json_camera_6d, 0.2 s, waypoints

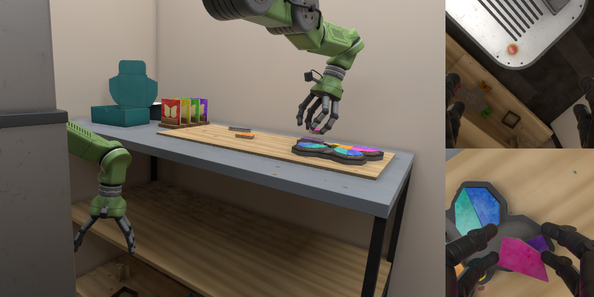R 266 -69 910, -38 92 11, -35 -25 90, 46, tips 18 -31 147, 18 31 146, -18 32 147, -18 -33 147. L -331 274 854, -13 99 11, -97 -11 -20, 126, tips 18 74 147, 18 -74 147, -18 -74 147, -18 74 147. Base. Camera 1058, 5 -97 -22
{"right": {"position": [0.266, -0.069, 0.910], "rotation": [-0.857, -0.300, -0.420, -0.353, -0.252, 0.901], "gripper": 0.046, "thumb": [0.018, -0.031, 0.147], "index": [0.018, 0.031, 0.146], "middle": [-0.018, 0.032, 0.147], "ring": [-0.018, -0.033, 0.147]}, "left": {"position": [-0.331, 0.274, 0.854], "rotation": [0.181, 0.128, -0.975, -0.975, -0.110, -0.195], "gripper": 0.126, "thumb": [0.018, 0.074, 0.147], "index": [0.018, -0.074, 0.147], "middle": [-0.018, -0.074, 0.147], "ring": [-0.018, 0.074, 0.147]}, "base": [0.000, 0.000, 0.000]}

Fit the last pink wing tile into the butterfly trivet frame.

{"right": {"position": [0.260, -0.063, 0.897], "rotation": [-0.697, -0.234, -0.678, -0.638, -0.230, 0.735], "gripper": 0.047, "thumb": [0.018, -0.032, 0.147], "index": [0.018, 0.031, 0.146], "middle": [-0.018, 0.020, 0.145], "ring": [-0.018, -0.019, 0.144]}, "left": {"position": [-0.331, 0.274, 0.854], "rotation": [0.181, 0.129, -0.975, -0.975, -0.111, -0.195], "gripper": 0.126, "thumb": [0.018, 0.074, 0.147], "index": [0.018, -0.074, 0.147], "middle": [-0.018, -0.074, 0.147], "ring": [-0.018, 0.074, 0.147]}, "base": [0.000, 0.000, 0.000]}
